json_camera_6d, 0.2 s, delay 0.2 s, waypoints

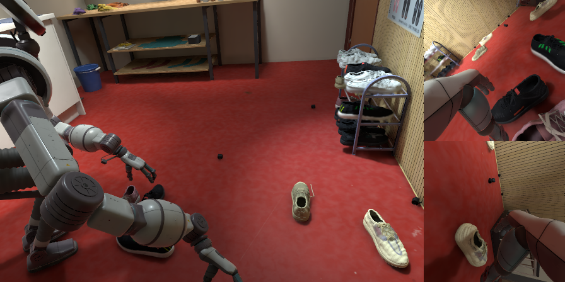R 30 530 976, -10 96 -26, 97 2 -26, 107, tips 21 -6 153, 30 122 155, 6 122 154. L -382 205 1599, 13 79 60, -97 -3 25, 108, tips 21 7 153, 30 -123 154, 6 -122 155. Base. Camera 1109, -11 -85 -51
{"right": {"position": [0.030, 0.530, 0.976], "rotation": [0.243, 0.279, 0.929, 0.965, 0.025, -0.259], "gripper": 0.107, "thumb": [0.021, -0.006, 0.153], "index": [0.030, 0.122, 0.155], "middle": [0.006, 0.122, 0.154]}, "left": {"position": [-0.382, 0.205, 1.599], "rotation": [-0.215, 0.610, -0.763, -0.968, -0.027, 0.251], "gripper": 0.108, "thumb": [0.021, 0.007, 0.153], "index": [0.030, -0.123, 0.154], "middle": [0.006, -0.122, 0.155]}, "base": [0.000, 0.000, 0.000]}

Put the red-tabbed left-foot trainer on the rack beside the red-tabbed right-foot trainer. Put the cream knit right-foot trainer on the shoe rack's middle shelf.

{"right": {"position": [0.030, 0.529, 0.976], "rotation": [0.243, 0.279, 0.929, 0.965, 0.025, -0.260], "gripper": 0.107, "thumb": [0.021, -0.006, 0.153], "index": [0.030, 0.121, 0.155], "middle": [0.006, 0.121, 0.154]}, "left": {"position": [-0.382, 0.204, 1.599], "rotation": [-0.215, 0.610, -0.763, -0.967, -0.027, 0.251], "gripper": 0.108, "thumb": [0.021, 0.007, 0.153], "index": [0.030, -0.123, 0.154], "middle": [0.006, -0.122, 0.155]}, "base": [-0.009, -0.052, 0.000]}
